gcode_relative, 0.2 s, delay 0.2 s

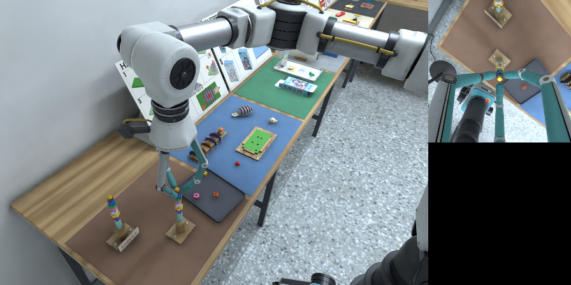R 525 105 169, 0 0 -100, 5 -100 0, 18, tips 0 -15 199, 13 8 200, -14 8 200. Camera 301 448 671, 29 -68 -67, -91 -42 4

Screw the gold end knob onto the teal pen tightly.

G91 G1 X0.5 Y0.7 Z-0.1 A0.0 B0.0 C23.4 S18.1
